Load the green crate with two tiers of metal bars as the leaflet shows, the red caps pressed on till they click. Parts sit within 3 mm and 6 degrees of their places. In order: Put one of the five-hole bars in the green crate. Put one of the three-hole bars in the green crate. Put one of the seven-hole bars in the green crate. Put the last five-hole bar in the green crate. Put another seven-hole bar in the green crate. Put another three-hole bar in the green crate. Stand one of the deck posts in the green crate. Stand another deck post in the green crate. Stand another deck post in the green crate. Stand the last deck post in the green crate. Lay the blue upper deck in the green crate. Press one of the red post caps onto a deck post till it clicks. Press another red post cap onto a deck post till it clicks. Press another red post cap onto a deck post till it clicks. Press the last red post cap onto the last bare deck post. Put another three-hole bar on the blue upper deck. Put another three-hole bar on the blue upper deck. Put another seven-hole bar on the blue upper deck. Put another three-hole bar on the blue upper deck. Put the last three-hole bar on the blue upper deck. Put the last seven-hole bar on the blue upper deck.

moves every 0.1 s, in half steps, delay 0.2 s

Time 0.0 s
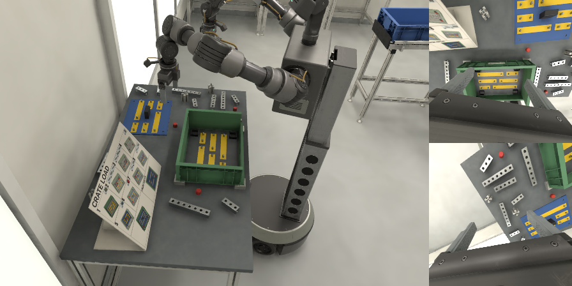C543 R506695636500600500469500405110e556621671 L466694529500600500531500595110e508620484

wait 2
Re497498501 Le498498499
R500502500e496494505 L500502500e495494496
Re495490507 Le493490495
Re493488508 Le492486493
Re492488510 Le492484493
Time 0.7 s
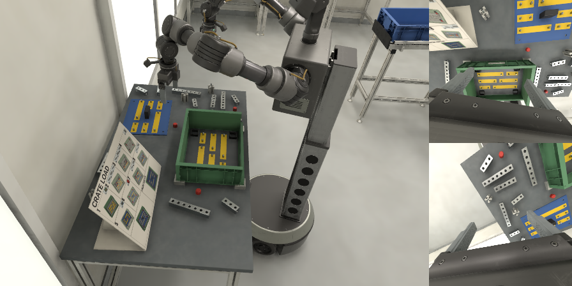C543 R506695636500600500469500405110e555620672 L466694529500600500531500595110e507619484

Re492486510 Le490484492
Re492486510 Le490484494
Re491484507 Le490482494
Re493484508 Le491482494
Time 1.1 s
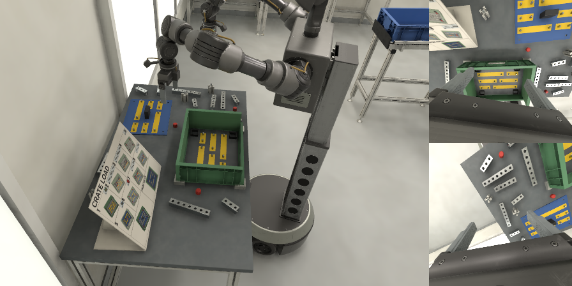C543 R506695636500600500469500405110e553617673 L466694529500600500531500595110e505616483

Re493486506 Le493482495
Re493488506 Le493486497
R502498501e494490504 L500498500e494488498
Re497492503 L502498501e496490498
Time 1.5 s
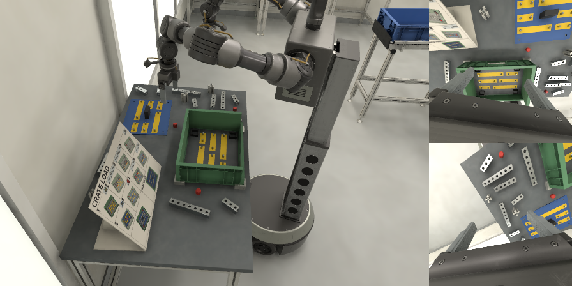C543 R506695636500600500469500405110e552614674 L466694529500600500531500595110e503612482

R500498500 Le498492499
hold
L500498500
hold
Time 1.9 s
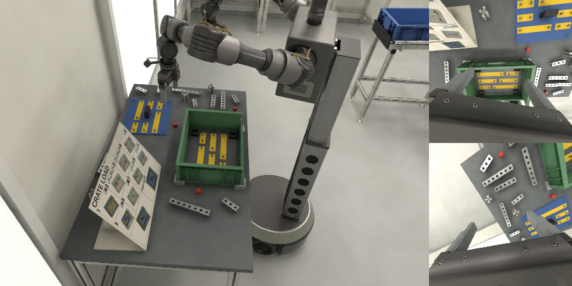C543 R506695636500600500469500405110e551613675 L466694529500600500531500595110e503610482

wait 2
B500500502
B500500509
B500500518
B500500528
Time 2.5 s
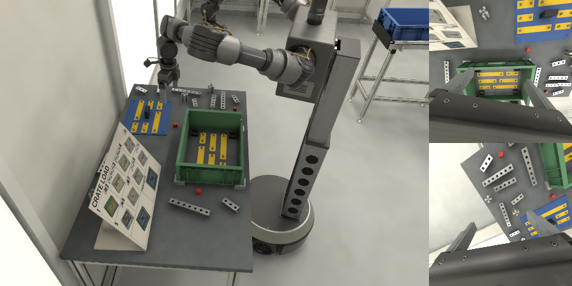C543 R506695635500600500469500405110e550613674 L466694528500600500531500595110e503610481

L500500494 B500500537
B500500545
R500500496 B500500551
B500500558
